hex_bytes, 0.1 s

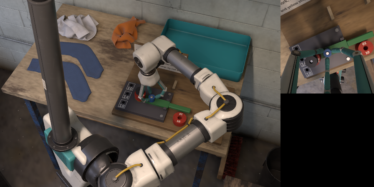R 32 1246 927, 8 99 14, 30 11 -95, 28, tips 0 -19 199, 18 11 199, -18 11 199. Camera 1330, -1 80 60, 100 1 0

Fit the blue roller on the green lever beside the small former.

894869776829834800CB7800800800800800800800800800
